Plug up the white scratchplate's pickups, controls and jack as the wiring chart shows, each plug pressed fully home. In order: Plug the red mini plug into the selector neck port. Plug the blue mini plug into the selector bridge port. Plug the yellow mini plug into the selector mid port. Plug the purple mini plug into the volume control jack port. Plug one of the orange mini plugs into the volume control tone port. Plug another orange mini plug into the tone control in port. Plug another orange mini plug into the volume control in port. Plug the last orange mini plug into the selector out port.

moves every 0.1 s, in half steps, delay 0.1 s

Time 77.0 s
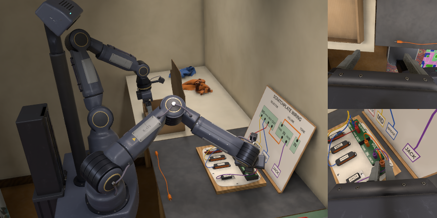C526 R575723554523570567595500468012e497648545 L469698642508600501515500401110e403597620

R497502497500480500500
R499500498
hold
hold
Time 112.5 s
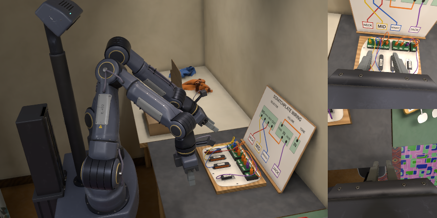C526 R509698502508600501516500401018e447607542 L543697593569572510515499401050e450598579

hold
hold
hold
hold
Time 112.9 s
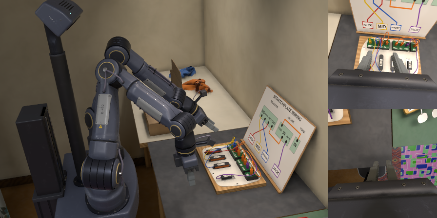C526 R509698502508600501516500401018e447607542 L543697593569572510515499401050e450598579

done
